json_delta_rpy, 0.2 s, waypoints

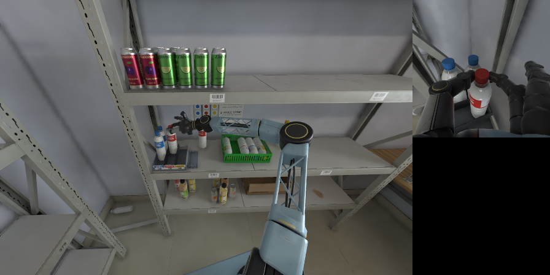R 909 191 1160, 55 79 -28, 82 -57 0, 22, tips 0 -22 175, 30 100 175, 0 22 177, -30 100 175. Base. Head -15 34. Camera 26 180 1651, 80 -22 -56, -27 -96 0

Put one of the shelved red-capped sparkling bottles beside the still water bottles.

{"arm": {"position": {"x": -0.5, "y": -0.3, "z": -7.2}, "rotation": {"roll": 0.0, "pitch": 0.0, "yaw": 0.4}, "grip": 0.04, "thumb": {"thumb_x": 0.0, "thumb_y": 29.5, "thumb_z": -13.8}, "index": {"index_x": 0.0, "index_y": -0.3, "index_z": 0.1}, "middle": {"middle_x": 0.0, "middle_y": -43.8, "middle_z": -24.3}, "ring": {"ring_x": 0.0, "ring_y": -0.3, "ring_z": 0.2}}}
